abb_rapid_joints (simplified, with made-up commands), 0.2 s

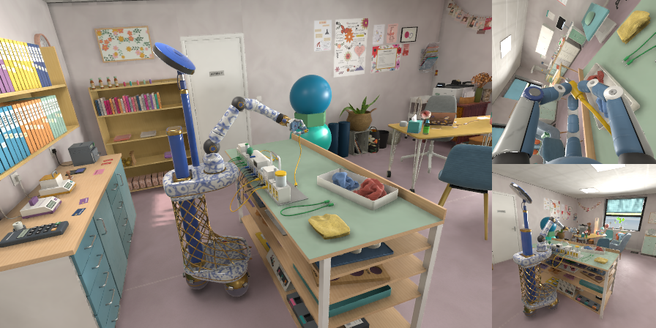R joints -3 33 2 88 -89 73 -59, 645 -200 1221, 30 -94 -18, -4 17 -98, 14, tips 0 -13 145, 15 7 146, -14 6 146. Torso joints 585. Base. Camera -78 -1723 1660, 19 91 -36, 97 -24 -8
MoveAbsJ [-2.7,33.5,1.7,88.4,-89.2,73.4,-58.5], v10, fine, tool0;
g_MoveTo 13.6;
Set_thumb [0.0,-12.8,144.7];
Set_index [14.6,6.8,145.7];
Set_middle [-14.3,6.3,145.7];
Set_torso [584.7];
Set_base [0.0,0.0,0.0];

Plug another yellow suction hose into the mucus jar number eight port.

MoveAbsJ [-2.8,28.7,1.9,90.4,-96.3,74.5,-60.7], v400, fine, tool0;
g_MoveTo 0.0;
Set_thumb [0.0,-11.0,143.7];
Set_index [5.6,4.7,141.7];
Set_middle [-5.8,4.8,142.2];
